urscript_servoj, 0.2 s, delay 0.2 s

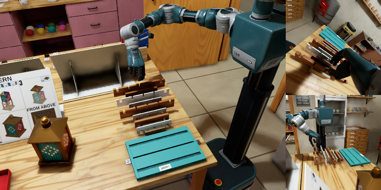R joints 73 67 -72 96 114 -70 -58, 507 -238 161, 2 0 -100, 17 99 1, 17, tips 15 31 125, 24 62 125, 6 62 125, -10 40 66, -22 39 59. Torso joints 744. Base. Camera 905 638 849, -33 -69 -64, -89 45 -3
servoj([1.2700, 1.1686, -1.2578, 1.6704, 1.9847, -1.2219, -1.0055])
rq_move(211)
set_thumb([0.015, 0.031, 0.125])
set_index([0.024, 0.062, 0.125])
set_middle([0.006, 0.062, 0.125])
set_ring([-0.010, 0.040, 0.066])
set_little([-0.022, 0.039, 0.059])
set_torso([0.744])
set_base([0.000, 0.000, 0.0000])

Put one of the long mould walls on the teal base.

servoj([1.2527, 1.1700, -1.2605, 1.6719, 1.9783, -1.2076, -1.0210])
set_thumb([0.015, 0.030, 0.125])
set_index([0.023, 0.063, 0.125])
set_little([-0.021, 0.039, 0.059])
set_base([0.000, 0.000, 0.0002])
